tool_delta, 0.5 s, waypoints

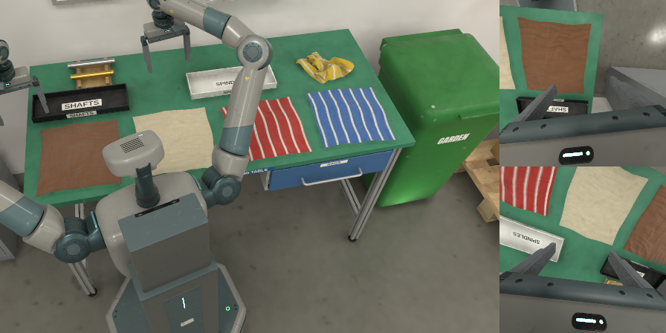R -233 1088 1270, 0 100 0, -90 0 -44, 128. L -677 1121 1033, 0 100 0, -90 0 -44, 128. Base. Camera 2195, 4 80 60, 100 -5 0

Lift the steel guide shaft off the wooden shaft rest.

R500500500 L493486500500500490488
